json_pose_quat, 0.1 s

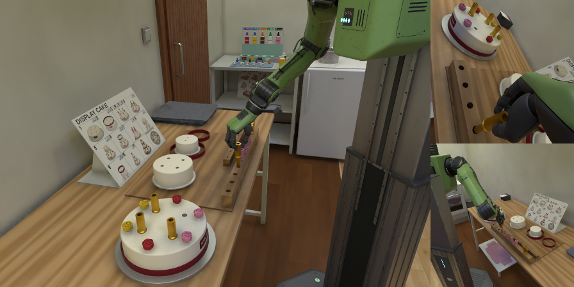R 259 -333 148, 0 -17 -99, 100 3 0, 14, tips 15 29 124, 24 58 126, 6 59 126, -10 41 57. Base. Camera 742 605 676, -35 -83 -44, -92 40 -3
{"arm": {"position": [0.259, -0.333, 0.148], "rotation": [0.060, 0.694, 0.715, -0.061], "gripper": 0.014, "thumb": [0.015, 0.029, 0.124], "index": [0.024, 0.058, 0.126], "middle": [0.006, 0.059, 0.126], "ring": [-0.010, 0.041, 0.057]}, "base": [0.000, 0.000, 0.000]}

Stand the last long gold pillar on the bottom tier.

{"arm": {"position": [0.284, -0.317, 0.180], "rotation": [0.062, 0.716, 0.693, -0.061], "gripper": 0.000, "thumb": [0.016, 0.041, 0.121], "index": [0.023, 0.051, 0.123], "middle": [0.006, 0.053, 0.123]}}
